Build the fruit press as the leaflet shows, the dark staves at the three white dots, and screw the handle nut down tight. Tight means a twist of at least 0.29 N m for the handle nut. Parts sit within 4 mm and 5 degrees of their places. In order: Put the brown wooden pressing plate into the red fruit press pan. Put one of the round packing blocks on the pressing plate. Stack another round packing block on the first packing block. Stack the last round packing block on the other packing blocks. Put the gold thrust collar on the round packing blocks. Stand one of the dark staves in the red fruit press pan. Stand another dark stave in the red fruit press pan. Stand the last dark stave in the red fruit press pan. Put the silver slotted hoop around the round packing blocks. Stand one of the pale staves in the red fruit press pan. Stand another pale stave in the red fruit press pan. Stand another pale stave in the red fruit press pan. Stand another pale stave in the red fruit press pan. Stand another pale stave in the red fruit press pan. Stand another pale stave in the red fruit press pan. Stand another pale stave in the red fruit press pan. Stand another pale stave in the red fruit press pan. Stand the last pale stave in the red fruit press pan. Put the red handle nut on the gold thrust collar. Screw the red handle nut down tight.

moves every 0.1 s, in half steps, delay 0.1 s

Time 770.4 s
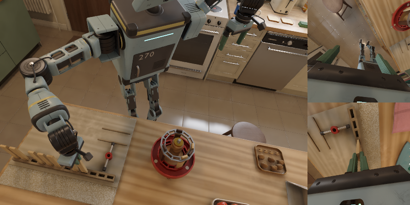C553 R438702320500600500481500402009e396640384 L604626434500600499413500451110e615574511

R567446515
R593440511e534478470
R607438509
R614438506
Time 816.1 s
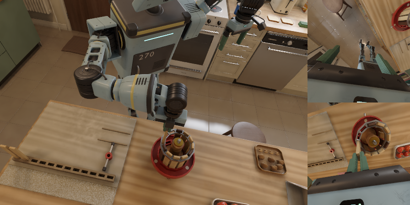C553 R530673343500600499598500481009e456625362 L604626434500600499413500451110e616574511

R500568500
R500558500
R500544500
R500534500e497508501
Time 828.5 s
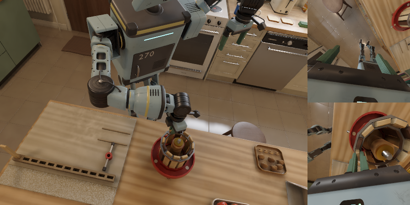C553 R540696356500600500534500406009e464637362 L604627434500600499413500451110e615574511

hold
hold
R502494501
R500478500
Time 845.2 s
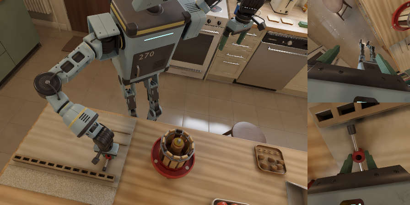C553 R463742341501600500402501519036e407650377 L604626434500600499413500451110e615574511

hold
R500488500
R503470499
R521448497500494500500
R546428499500484500500e513474487
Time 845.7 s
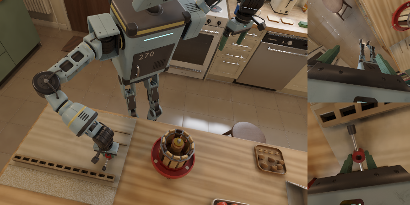C553 R464738341501600501402501518036e406649377 L604626434500600499413500451110e615574511

R570414496500472500500
R583410495500466500500
R588412494500464500500
R590414495500462500500
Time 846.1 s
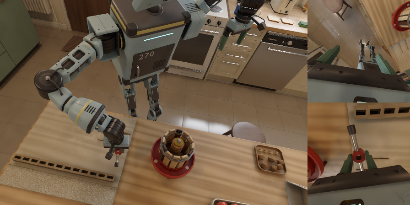C553 R479720340501600500400501497036e411644373 L604626434500600499413500451110e615574511

R594416495500462500500
R597418495500462500500
R597420495500460500500e582466470
R596422492500460500500e586462475
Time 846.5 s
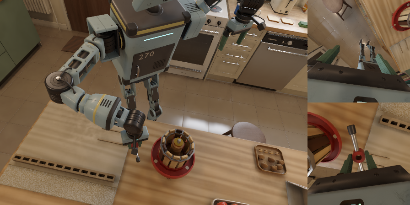C553 R499702339500600501405500468036e425639366 L604626434500600499413500451110e615574511

R598424493500462500500
R600426494500460500500
R600430494500458500500
R597438495500460500500
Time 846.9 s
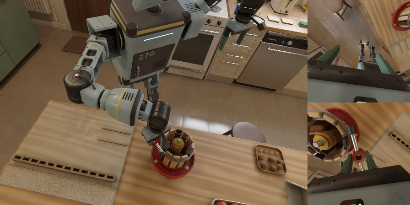C553 R520686338500600501419501441036e445631362 L604626434501600499413500451110e615574511

R584456496498466499500
R560480497498476499500
R533498498500488500500
hold
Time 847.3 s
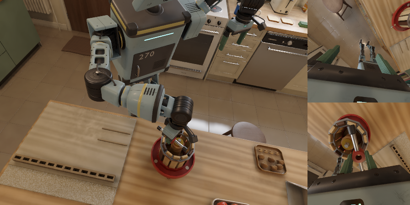C553 R536679337500600501434500425036e463628363 L604627434500600499413500451110e615574511

hold
hold
hold
hold
R523498505
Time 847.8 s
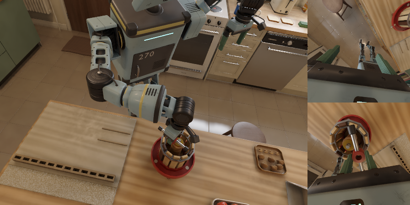C553 R537679337500600501435501424036e465628363 L604626434500600499413500451110e615574511

R543500512500498500500
R546508514
R536516512
R518520505
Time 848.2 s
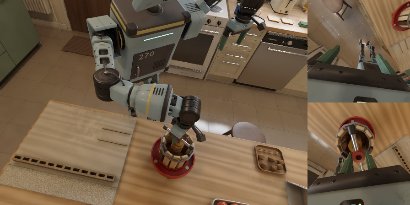C553 R544680339499600501435501424036e471629364 L604626434500600499413500451110e615574511

R504518501
R498516499
R499516502
hold
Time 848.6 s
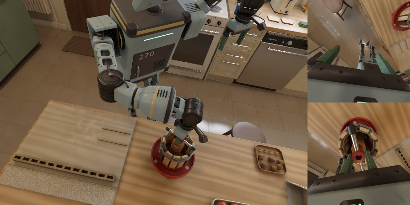C553 R546684340500600501435501424036e474631364 L604626434500600499413500451110e615574511

R498504499
hold
hold
R500504500500512500500
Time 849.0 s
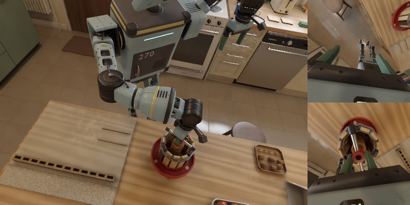C553 R546685340500600501435501424036e474631364 L604626434500600499413500451110e615574511

R500504500500530500500
R500504500500550500500
R500504500500566500500
R500504500500578500500
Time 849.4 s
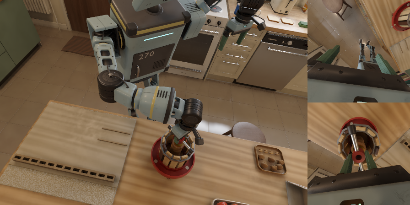C553 R546685340500600501417501444036e473631364 L604627434500600499413500451110e615574511

R500504500500584500500e497492501
R500504500500586500500
R500504500500586500500
R501504498500584500500
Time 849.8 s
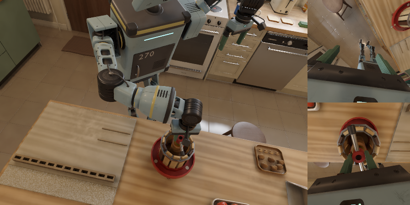C553 R546685340501600501400500503036e473630364 L604626434500600499413500451110e615574511

R501504498500584500500
R501504498500580500500
R500504500500574500500
R498502499500558500500
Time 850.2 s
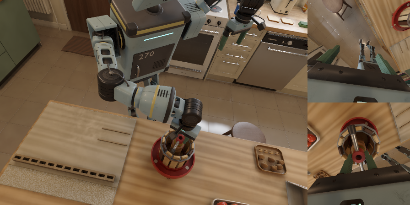C553 R546685340501600500419500559036e473629364 L604626434500600499413500451110e615574511

R498502499500540500500
R498502499500520500500
hold
hold
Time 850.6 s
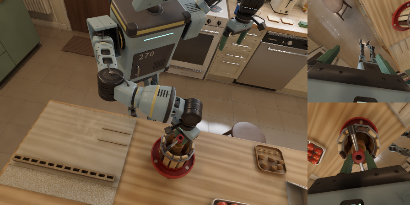C553 R546685340501600500436500576036e473629364 L604626434500600499413500451110e615574511

R500504500500500500514
hold
hold
hold
R500496500
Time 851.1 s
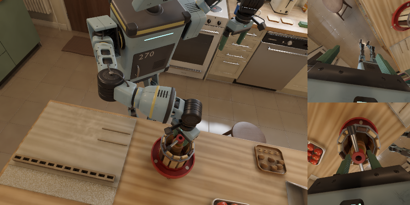C553 R546686340501600500436500577050e473629364 L604626434500600499413500451110e615574511

R500486500
R500474500
R500470500
R500472500
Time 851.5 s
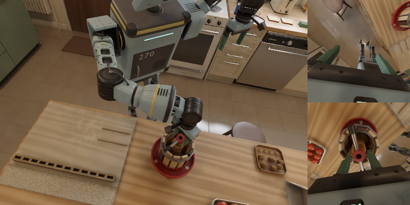C553 R546683340501600500436500577050e473628364 L604626434500600499413500451110e615574511

R500484500
R500494500
hold
hold
R500500500500500500460
